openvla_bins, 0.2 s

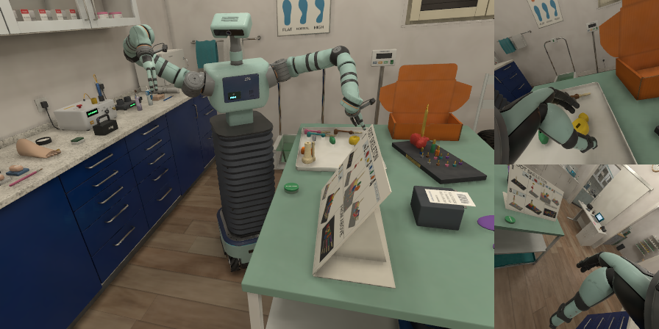R -352 -300 1148, 8 90 44, 25 41 -88, 81, tips 13 -10 103, 18 89 104, 3 90 105. L 532 -182 1409, 55 73 41, 11 42 -90, 56, tips 13 -5 105, 18 -74 105, 3 -74 106. Base. Camera 600, -8 -90 -44

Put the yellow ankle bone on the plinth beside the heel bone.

128 128 128 128 128 128 255 128 128 128 128 128 128 128 128 128 113 131 134 125 102 114 180 128 128 128 128 128 128 128 128 128 128 128 128
